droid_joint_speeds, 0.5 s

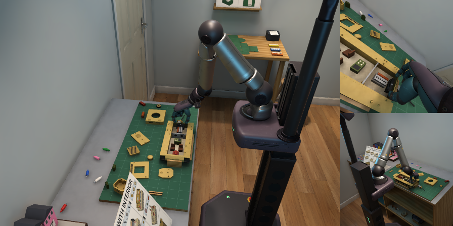R joints -2 42 -29 134 -46 -42 33, 415 -99 91, 1 1 -100, 100 1 1, 29, tips 15 16 124, 14 76 125, 7 44 65, -10 42 57, -22 41 52. Torso joints 799. Base. Camera 291 1112 1010, 12 -81 -58, -99 -15 0

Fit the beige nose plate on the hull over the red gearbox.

[0.00, -0.01, 0.00, 0.00, -0.01, 0.01, 0.01, 0.70, 0.000, 0.000, 0.000, 0.002, 0.001, 0.000, 0.000, 0.000, 0.011, 0.000, 0.001, 0.006, -0.001, 0.000, 0.005, 0.000, 0.000, 0.000, 0.000]
